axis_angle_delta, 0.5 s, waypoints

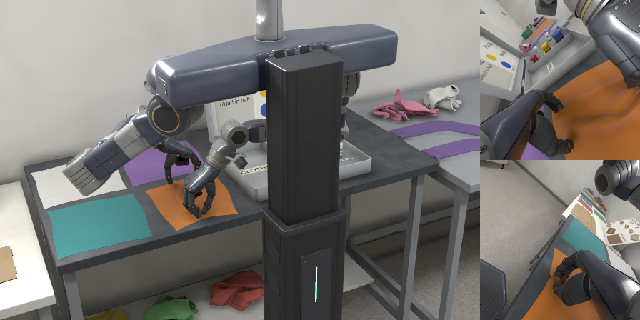R 261 101 14, -1 2 -100, 1 100 2, 3, tips 16 40 122, 23 60 125, 6 56 123, -10 43 56, -22 42 50. L 445 85 31, 0 1 -100, 1 100 1, 61, tips 15 -9 124, 23 -85 126, 7 -85 125, -10 -40 66, -21 -40 58. Base. Camera -1145 629 924, 81 -38 -45, -44 -90 -3

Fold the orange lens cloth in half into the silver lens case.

right position: 0.0 -0.1 -0.2; rotation: -0.99 -0.05 0.11 0.3; gripper: 0.0; thumb: 0.0 0.2 -0.1; index: -0.1 -0.4 -0.1; middle: 0.0 -0.1 0.0; ring: -0.1 0.0 0.0; little: 0.1 -0.1 0.1
left position: -0.1 0.0 -1.4; rotation: -0.95 -0.13 -0.29 0.1; gripper: 6.6; thumb: 0.0 0.3 0.0; index: 0.0 -0.2 0.0; middle: 0.0 -0.2 0.0; ring: 0.0 0.1 -0.1; little: 0.1 0.1 0.2
base: 0.0 0.0 0.0
